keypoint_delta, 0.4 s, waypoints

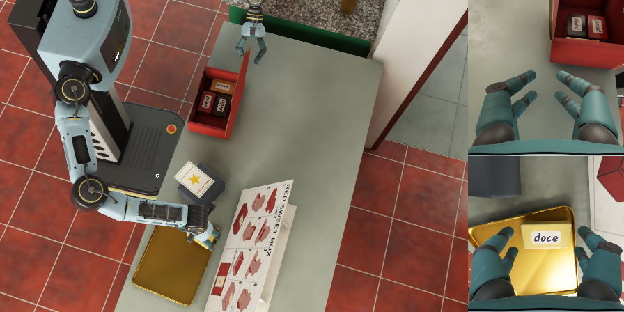R -112 1641 340, -1 100 0, 83 1 -55, 96, tips 19 -56 131, 19 56 131, -19 56 131, -19 -56 131. L 57 1630 989, -9 68 -72, -99 0 12, 30, tips 18 23 131, 19 -23 131, -19 -23 131, -19 23 131. Base. Camera 1685, 0 94 35, 100 0 0

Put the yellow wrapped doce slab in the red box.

R499519500497500503505500498t500500500i500501500m500500500r500499500 L500500500495500502504499500t500500500i500501500m500500500r500501500 B500500500
